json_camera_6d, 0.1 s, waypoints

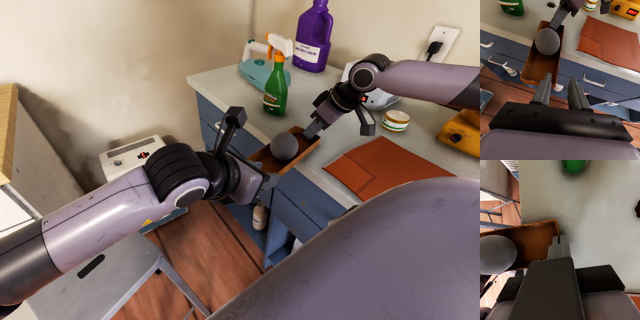R 193 -75 615, -30 46 84, 71 -48 52, 2. L 47 28 435, 58 4 82, 71 47 -53, 34. Head -35 42. Camera 1259, 0 -74 -67
{"right": {"position": [0.193, -0.075, 0.615], "rotation": [-0.641, -0.746, 0.181, 0.707, -0.481, 0.519], "gripper": 0.002}, "left": {"position": [0.047, 0.028, 0.435], "rotation": [0.403, -0.884, -0.237, 0.711, 0.466, -0.527], "gripper": 0.034}, "head": [-0.611, 0.733]}

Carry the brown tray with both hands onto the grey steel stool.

{"right": {"position": [0.193, -0.074, 0.617], "rotation": [-0.640, -0.746, 0.181, 0.707, -0.481, 0.519], "gripper": 0.000}, "left": {"position": [0.066, 0.027, 0.472], "rotation": [0.403, -0.884, -0.237, 0.711, 0.465, -0.527], "gripper": 0.034}, "head": [-0.616, 0.734]}
